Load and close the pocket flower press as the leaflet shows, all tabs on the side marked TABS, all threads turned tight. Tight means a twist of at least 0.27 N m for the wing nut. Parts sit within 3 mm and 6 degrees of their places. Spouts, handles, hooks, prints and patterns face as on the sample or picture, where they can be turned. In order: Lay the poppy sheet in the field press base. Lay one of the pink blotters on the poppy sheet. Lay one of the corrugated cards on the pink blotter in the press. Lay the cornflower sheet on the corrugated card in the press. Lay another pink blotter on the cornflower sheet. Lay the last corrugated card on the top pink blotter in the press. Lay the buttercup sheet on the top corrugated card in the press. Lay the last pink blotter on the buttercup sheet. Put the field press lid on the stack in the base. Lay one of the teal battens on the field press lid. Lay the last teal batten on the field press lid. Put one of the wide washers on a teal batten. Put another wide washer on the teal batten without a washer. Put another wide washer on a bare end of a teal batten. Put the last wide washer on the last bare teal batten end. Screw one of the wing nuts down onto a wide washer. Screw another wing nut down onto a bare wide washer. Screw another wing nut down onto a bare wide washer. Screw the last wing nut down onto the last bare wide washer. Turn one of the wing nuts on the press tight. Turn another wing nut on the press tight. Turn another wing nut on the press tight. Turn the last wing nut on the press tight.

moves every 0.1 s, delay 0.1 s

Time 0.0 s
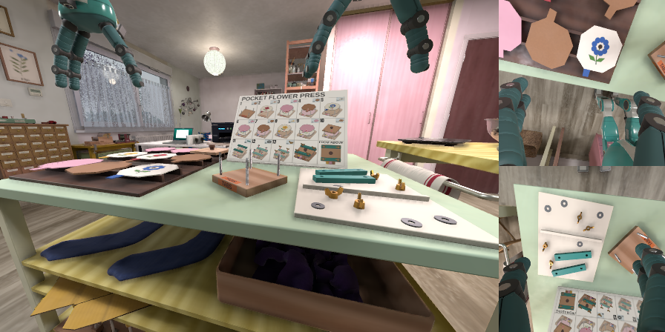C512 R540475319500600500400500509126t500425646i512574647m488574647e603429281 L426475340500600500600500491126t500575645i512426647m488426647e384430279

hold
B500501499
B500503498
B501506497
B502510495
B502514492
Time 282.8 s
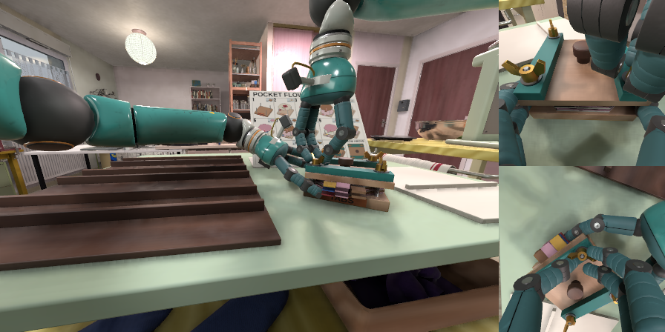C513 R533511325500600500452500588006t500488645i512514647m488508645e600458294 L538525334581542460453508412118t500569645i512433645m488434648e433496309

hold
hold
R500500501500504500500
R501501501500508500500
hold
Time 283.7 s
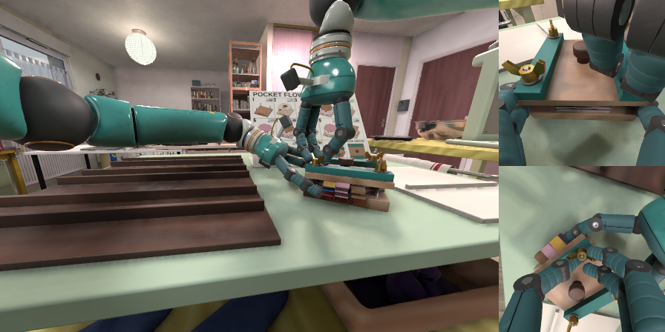C513 R533511325500600500458500591006t500488646i512514647m488508645e600458294 L538525334581542460452508412118t500569645i512433645m488434648e433496309

hold
hold
R501501500500510500500
R501501500500517500500
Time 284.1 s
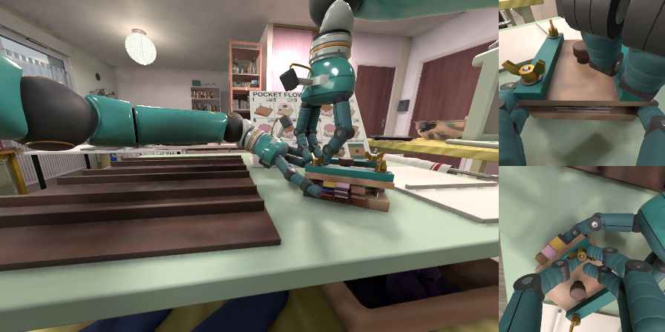C513 R533511325500600500461500592006t500488646i512514647m488508645e600458293 L538525334581542459452508412118t500569645i512433645m488434648e433496309

R501500500500520499500
R501500500500521499500
R501501500500521500500
R501501500500520500500
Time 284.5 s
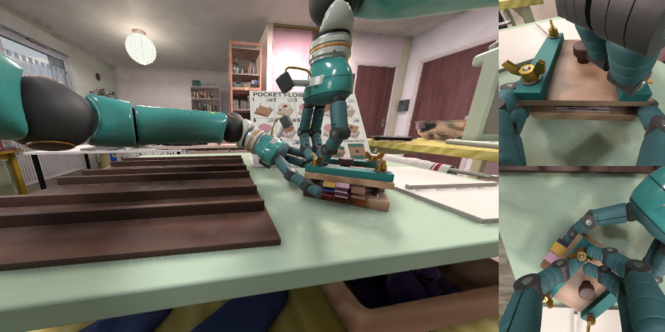C513 R533511325501600500484500599006t500488646i512514647m488508645e600458294 L538525334581542459452508413118t500569645i512433645m488434648e433496309

R501501500500520500500e500494499
R501501500500521500500
R501501500500521500500
R500500500500499500500 L500500500500500500500
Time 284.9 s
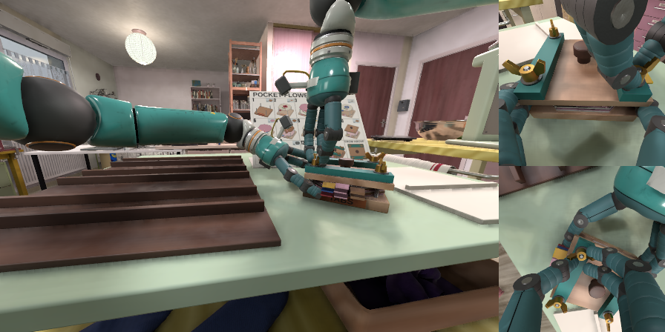C513 R533512324500600500510500600006t500487646i512514646m488508645e600457293 L538525333581542458451508413118t500569645i512433645m488435648e434496309

Lt500468504m500528503
hold
hold
hold
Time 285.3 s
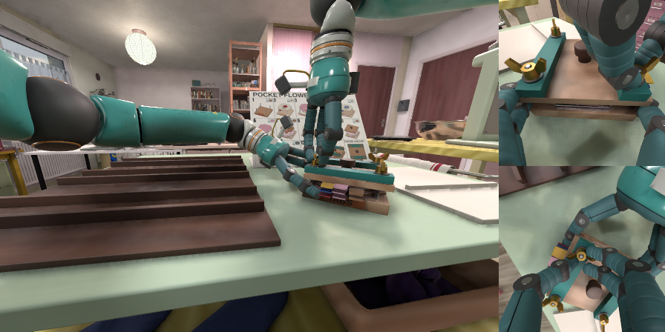C513 R533512324500600500506500600007t500487646i512514647m488508645e600457293 L538525333580542457449508414119t500569645i512433646m488435648e435496309

R501500501500506500500
R502500501500509499500
R502500501500508499500
hold
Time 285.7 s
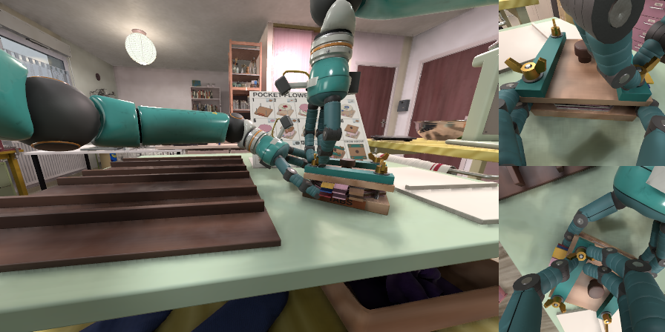C513 R533511324500600500511500599007t500487646i512514647m488508645e600457293 L538525333580542457449508414119t500569645i512433646m488435648e435496309

hold
R503500502500495500500 Lt500476504i500509502m500522503
R504500502500486500500t500501499i500499500m500503501 L500499501t500492502i500503501m500507502e495506497
R503499502500485500500t500497499i500502500m500507501 Lt500501500i500499500m500499500
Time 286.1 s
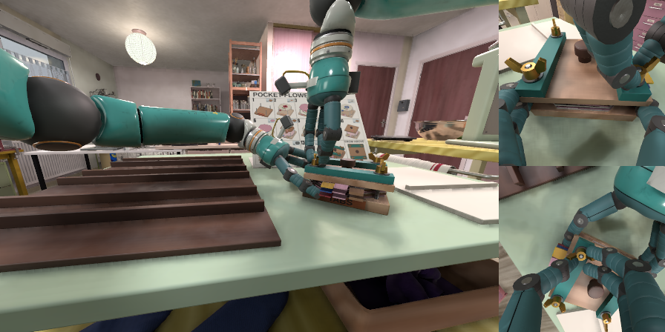C513 R533511324500600499507501600007t500487646i512513646m488508645e600457293 L538525333579542456449508414119t500569645i512433645m488434648e435496309

R502496502500487499500t500494500i500504500m500509501 Lt500502500i500498500m500498500
R501489502501490499500i500505500m500508501 Lt500503500i500497500m500497500
R502483501501493500500t500495500i500505500 L497500501t500504500i500497500m500496500
R511484497500496500500t500498500i500503500 L492498504500498500500t500508498i500490499m500490497
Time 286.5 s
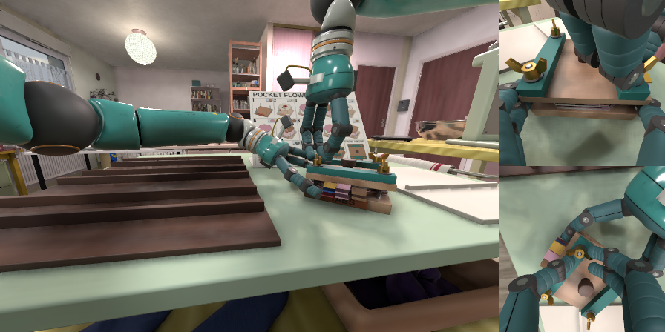C513 R534509325501600500486500599017t500482646i512516647m488516646e600457293 L538525333580542458451508413125t500572645i512430645m488431647e435498308

R523487494i500501500m500501500e519491487 L486496507500497500500t500506498i500493499m500493497
R534486491e526489479 L483494509m500495498
R541483489 L482491509500498500500t500501500
R545481489 L479486510i500501500
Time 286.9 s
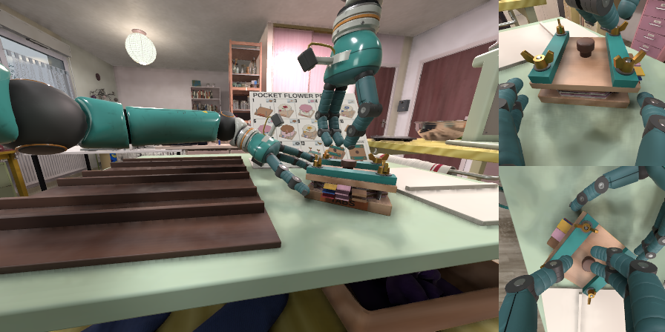C513 R541503317500600500484500599021t500480646i512519647m488518647e605453280 L531523330581542459452508413126t500579643i512421644m488423645e428497304

R545479490 L476478512500499500500
R546481489 L473476513t500499500
R545481489 L473474513
R544482489 L478478510
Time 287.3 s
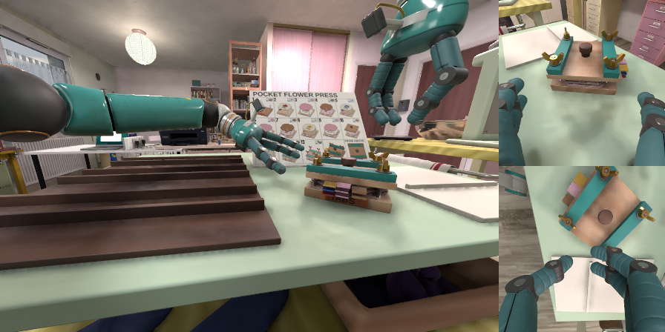C513 R563493318500600500482500598021t500480646i512519647m488518647e621449274 L522514341582542462455508411126t500579643i512423644m488422645e423492308

R542482490e518492468 L485485507
R534486492e512492475 L493493504
R524490495 L498498501
R512496497
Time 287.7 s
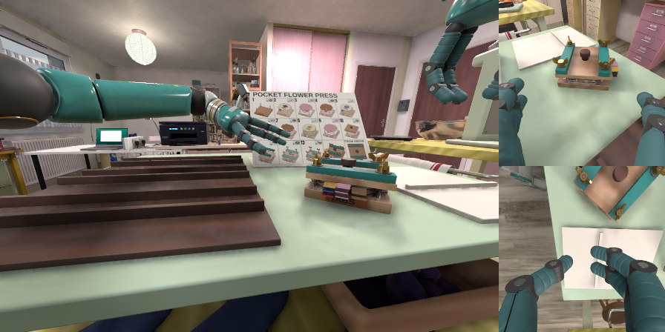C513 R581486314500600500482500598021t500480646i512519647m488518647e629446260 L515507345582542462455508411126t500579643i512423644m488422645e420488308

R503499499 L500500500
R500500500
hold
hold
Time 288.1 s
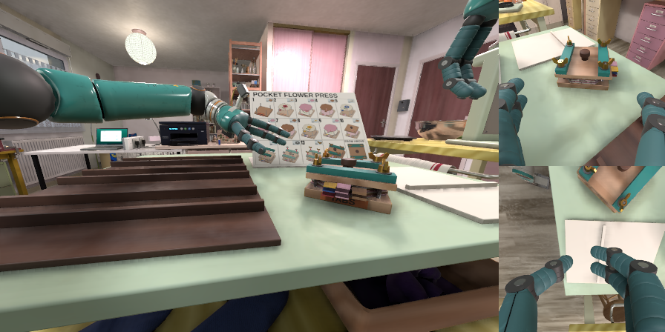C513 R584485313500600500482500598021t500480646i512519647m488518647e630446258 L515507344582542462455508411126t500579643i512423644m488422645e420489308

hold
hold
hold
hold
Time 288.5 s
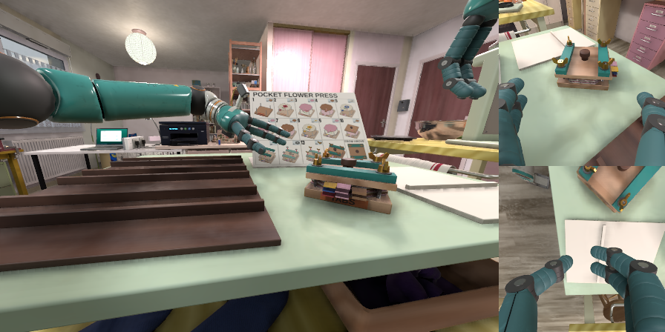C513 R584485313500600500482500598021t500480646i512519647m488518647e630446258 L515507344582542462455508411126t500579643i512423644m488422645e420488308

hold
hold
hold
hold
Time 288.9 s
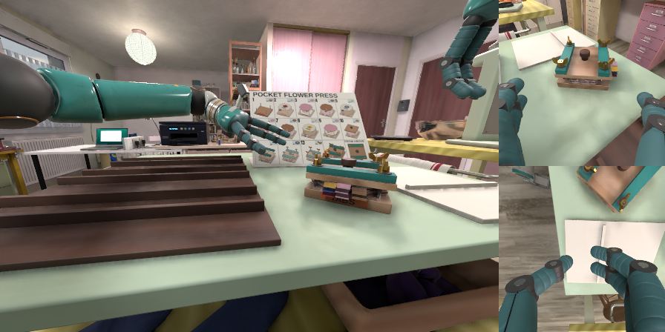C513 R584485313500600500482500598021t500480646i512519647m488518647e630446258 L515507344582542462455508411126t500579643i512423644m488422645e420488308

done
